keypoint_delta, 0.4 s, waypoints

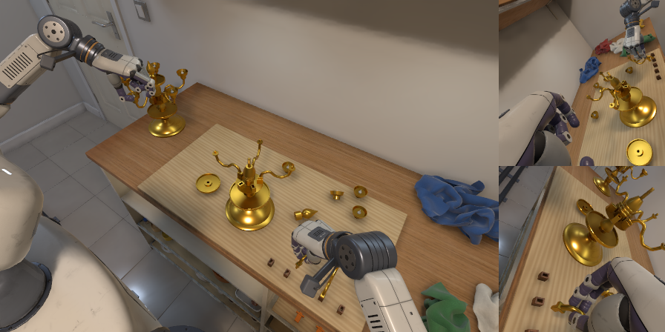R 125 625 281, 5 100 4, -56 0 83, 3, tips 15 36 124, 24 55 126, 6 54 125, -10 43 56, -22 42 51. L -284 407 610, 29 96 -5, -94 30 15, 25, tips 17 -19 106, 17 -74 107, 6 -44 74, -10 -40 66, -21 -39 60. Base. Camera 1603, -1 74 67, 100 1 0

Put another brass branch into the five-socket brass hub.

R472452535496500498518500497t501511496i499495498m500494498r500500500l501500500 L500500500504499499496502501t500500500i500500500m500500499r500500499l501500499 B500500500
